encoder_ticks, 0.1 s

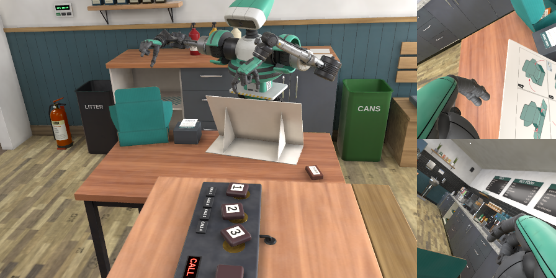R joints 83 95 -58 128 53 -33 49, 532 -304 387, 68 13 -72, 71 12 70, 55, tips 15 -1 124, 15 94 125, 6 43 74, -10 40 66, -21 39 60. L joints 89 64 -54 104 95 -86 -1, 495 236 310, -5 4 -100, -74 67 7, 80, tips 15 1 124, 24 -94 126, 6 -94 125, -10 -40 66, -22 -39 60. Torso joints 240. Base. Camera 1825 1037 814, -72 -55 -43, -59 81 -5
2997,3130,1388,3509,2648,1670,2606,55,15,-1,124,15,94,125,6,43,74,-10,40,66,-21,39,60,3061,2772,1437,3235,3123,1074,2034,80,15,1,124,24,-94,126,6,-94,125,-10,-40,66,-22,-39,60,240,0,0,2048

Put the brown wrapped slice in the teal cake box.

2997,3130,1388,3509,2648,1669,2606,54,15,-1,124,15,94,125,6,43,74,-11,40,66,-21,40,59,3060,2801,1424,3149,3154,1079,1907,80,15,0,124,24,-94,126,6,-94,125,-10,-40,65,-21,-39,59,240,0,0,2048
